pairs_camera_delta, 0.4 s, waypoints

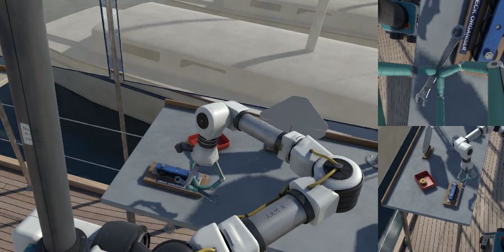R 29 224 1028, -12 85 51, 58 -36 73, 4, tips 0 -17 167, 4 0 166, -4 1 166. Camera 855, 4 -79 -61

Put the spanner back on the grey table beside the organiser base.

position x=-10 y=+45 z=+12 rotation rx=-1.3 ry=-13.4 rz=-9.2 grip=+4 thumb thumb_x=+0 thumb_y=+16 thumb_z=-10 index index_x=-18 index_y=-8 index_z=-12 middle middle_x=+16 middle_y=-8 middle_z=-11
